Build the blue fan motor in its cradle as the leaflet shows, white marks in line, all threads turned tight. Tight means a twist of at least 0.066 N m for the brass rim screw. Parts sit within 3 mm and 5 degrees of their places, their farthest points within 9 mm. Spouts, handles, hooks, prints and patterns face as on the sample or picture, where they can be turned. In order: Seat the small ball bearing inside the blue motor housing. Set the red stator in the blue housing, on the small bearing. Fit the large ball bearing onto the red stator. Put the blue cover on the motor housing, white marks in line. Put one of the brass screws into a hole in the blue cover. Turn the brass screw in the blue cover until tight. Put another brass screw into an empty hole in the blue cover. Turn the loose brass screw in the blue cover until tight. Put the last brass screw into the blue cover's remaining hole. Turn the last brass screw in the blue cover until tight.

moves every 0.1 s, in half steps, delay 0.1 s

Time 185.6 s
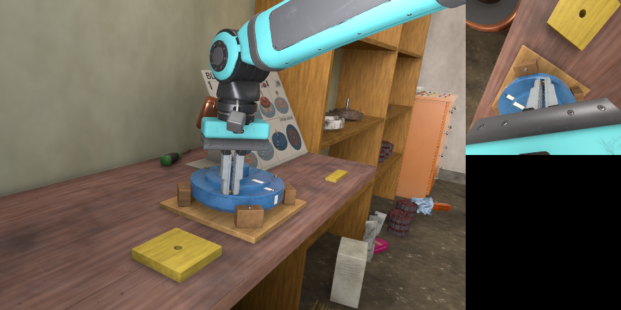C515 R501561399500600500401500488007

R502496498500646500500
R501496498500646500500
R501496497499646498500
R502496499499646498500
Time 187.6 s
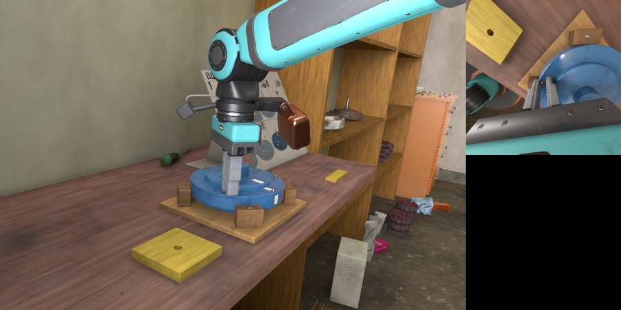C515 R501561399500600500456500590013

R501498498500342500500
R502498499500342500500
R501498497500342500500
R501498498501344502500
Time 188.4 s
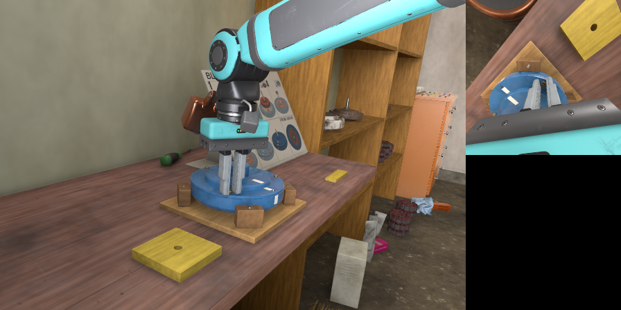C515 R501561399500600500415500447013

R500498500500342500500
R502498499500344500500
R502498499500344500500
R502498498500344500500
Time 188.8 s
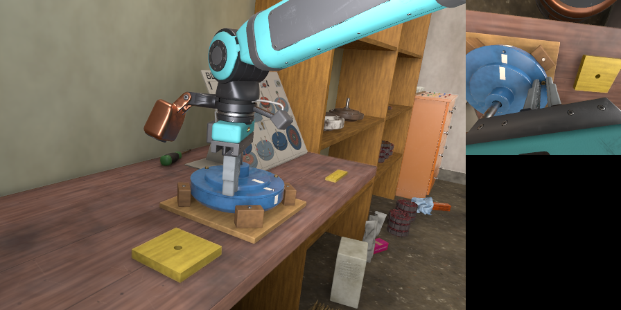C515 R501561399500600500473500404013

R500498498500342500500
R500498498500342500500
R501498498498342499500
R501498498498344499500
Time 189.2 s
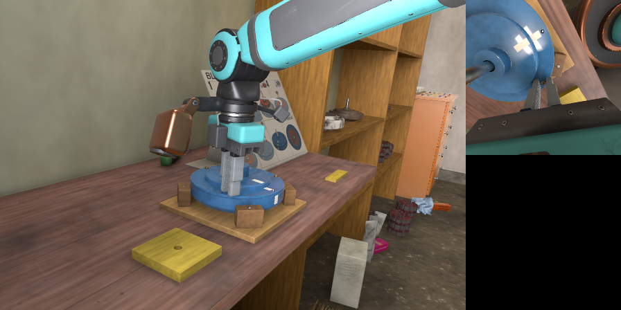C515 R501561399500600501554501416013

R502498499499346498500
R500498500500356500500
R502498499500372500500
R500498500500410500500
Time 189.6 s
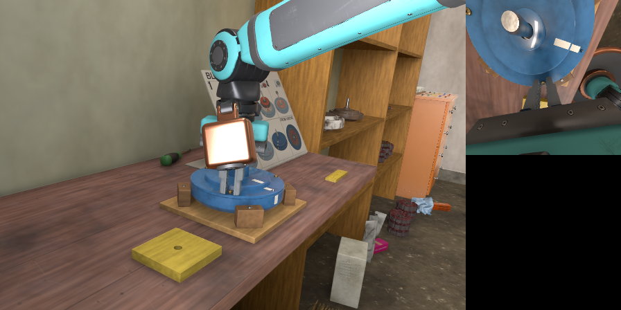C515 R501561399500600500598500483013

hold
R500498498500478498500
hold
hold
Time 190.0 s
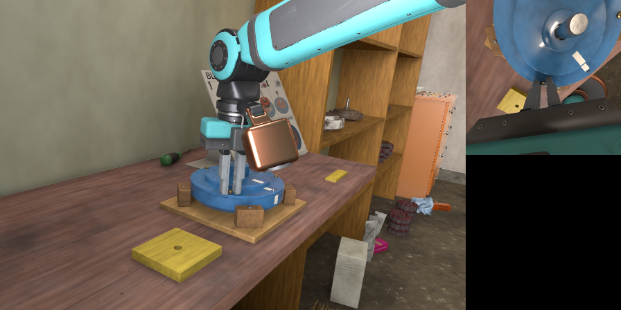C515 R501561399500600500595500531013

hold
R501496498500534500487
R501496498500568500500
R501498498500604500500
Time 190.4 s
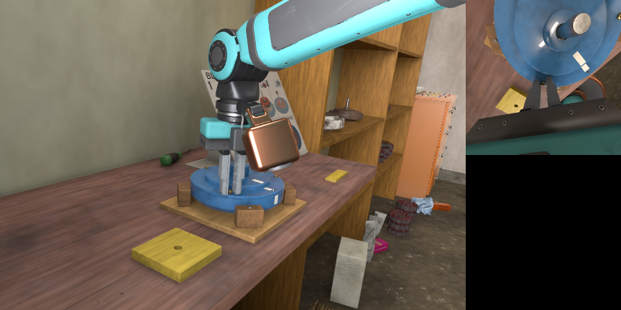C515 R501561399500600500596500529011

R500498498502626502500
R502498498502638502500
R502496498500644502500
R501496497501644502500
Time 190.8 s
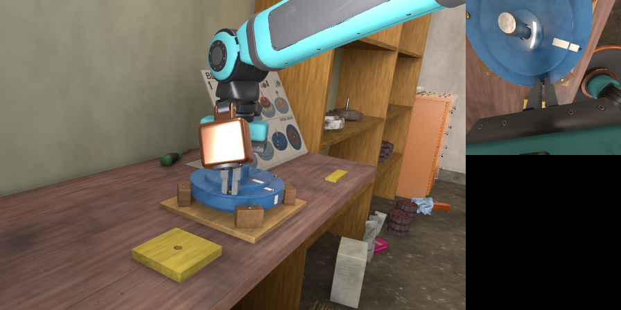C515 R501561399500600500595500470007

R502496499501646502500
R502496499501646502500
R501496498500646500500
R501496498500646500500
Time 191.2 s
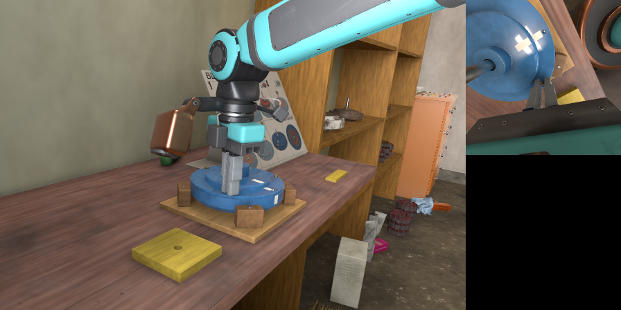C515 R501561399500600500547500412007

R501496498500646500500
R500496498502646500500
R502496498502646500500
R501496498502646499500
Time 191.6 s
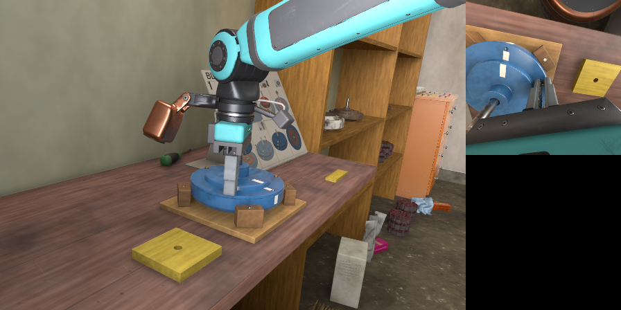C515 R501561399500600499472500404007

R502496499501646502500
R502496499501646502500
R501496498500646500500
R501496498500646500500
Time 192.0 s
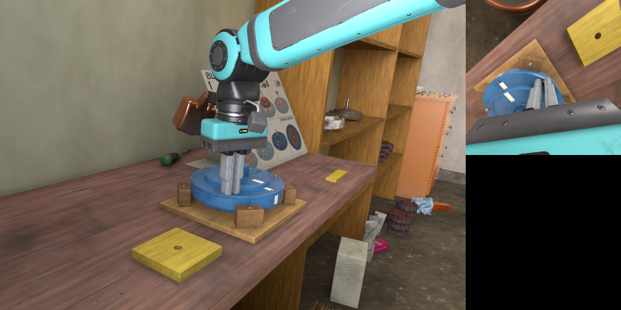C515 R501561399500600500412500452007

R501496498501646498500
R500496498500646498500
R502496498500646500500
R501496498500646500500
